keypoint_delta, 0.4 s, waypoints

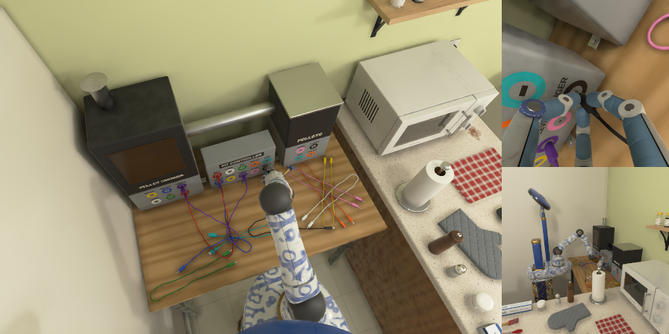R 65 1277 693, -20 65 74, 17 76 -62, 10, tips 0 -16 147, 11 4 146, -11 3 146. Base. Camera 1335, -1 87 49, 100 1 0

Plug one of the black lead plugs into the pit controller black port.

R507499510486507488484492501i485498493m516498493 B500500500
